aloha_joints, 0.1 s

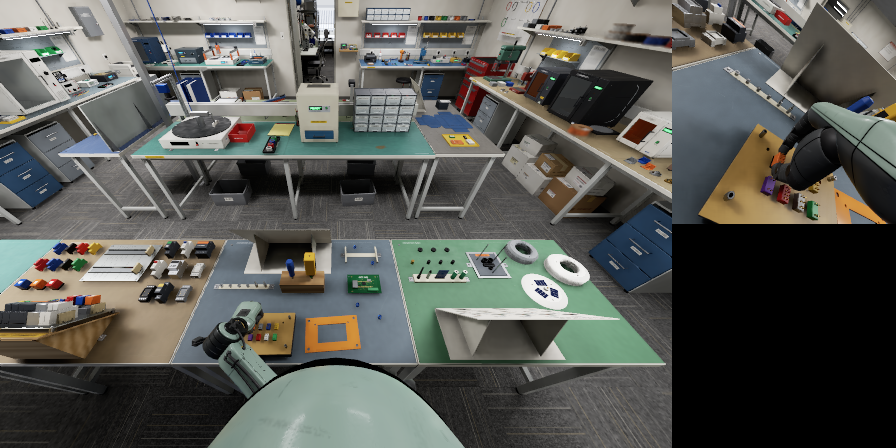R joints -52 0 102 -30 -79 53, 440 319 69, 2 0 -100, 100 -2 2, 7, tips 20 37 148, 21 74 150, 8 54 76, -14 51 67. Torso joints 750. Base. Head 0 45. Camera 111 0 933, 71 0 -71, 0 -100 0
[-0.915, 0.006, 1.786, -0.529, -1.387, 0.926, 0.06, 0.020, 0.037, 0.148, 0.021, 0.074, 0.150, 0.008, 0.054, 0.076, -0.014, 0.051, 0.067, 0.750, 0.000, 0.000, 0.000, 0.001, 0.785]

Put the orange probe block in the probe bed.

[-0.916, 0.003, 1.774, -0.533, -1.371, 0.936, 0.00, 0.021, 0.046, 0.146, 0.022, 0.065, 0.148, 0.008, 0.054, 0.076, -0.014, 0.051, 0.067, 0.750, 0.000, 0.000, 0.000, 0.001, 0.787]
